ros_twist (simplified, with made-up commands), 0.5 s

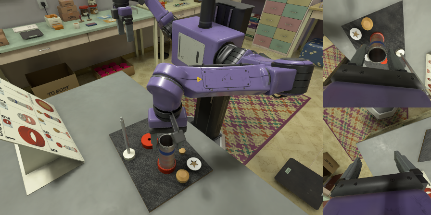R 396 -151 259, 0 0 -100, 0 100 0, 94. L 517 392 130, 0 0 -100, 88 -48 0, 61. Base. Camera 699 669 561, -39 -65 -66, -85 52 -1

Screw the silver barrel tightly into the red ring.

right_twist: {linear: {x: 0.000, y: 0.000, z: 0.000}, angular: {x: 0.00, y: 0.00, z: 0.00}}
right_gripper: {position: 0.094}
left_twist: {linear: {x: 0.000, y: -0.001, z: 0.000}, angular: {x: 0.01, y: 0.01, z: 2.07}}
left_gripper: {position: 0.061}
cmd_vel: {linear: {x: 0.000, y: 0.000}, angular: {z: 0.000}}
